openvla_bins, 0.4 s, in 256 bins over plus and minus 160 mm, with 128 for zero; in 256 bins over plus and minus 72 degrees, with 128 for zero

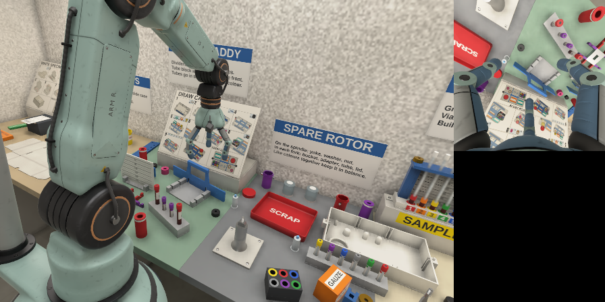R -60 1 813, -7 90 44, -89 -26 38, 102, tips 0 -59 147, 51 29 147, -51 29 147. Base. Camera 1474, 8 -89 -44

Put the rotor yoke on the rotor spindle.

56 132 159 129 127 127 183 128 128 128 128 128 128 128 128 128 128 128 128
